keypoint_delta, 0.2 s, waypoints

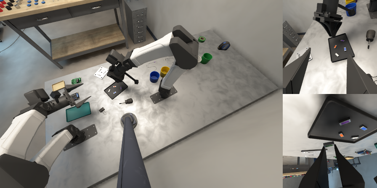R -166 571 359, -61 79 7, -12 0 -99, 19. L -305 461 224, 67 35 66, 48 47 -74, 75. Camera 622, 0 91 41, 100 0 0

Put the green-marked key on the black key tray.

R501501500499499494501499503 L500500500
